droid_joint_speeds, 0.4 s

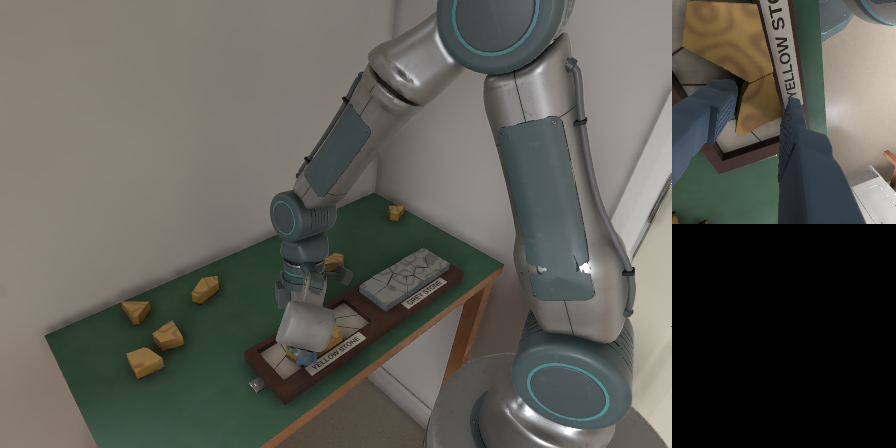R joints -2 20 130 18 41 -58, 384 62 44, -17 20 -96, -69 68 26, 42. Torso joints 74. Base. Camera 98 477 643, 42 -72 -55, -84 -53 5

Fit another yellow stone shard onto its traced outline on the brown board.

[0.01, -0.11, -0.04, -0.06, 0.15, 0.05, 0.53, 0.000, 0.000, 0.000, 0.000]
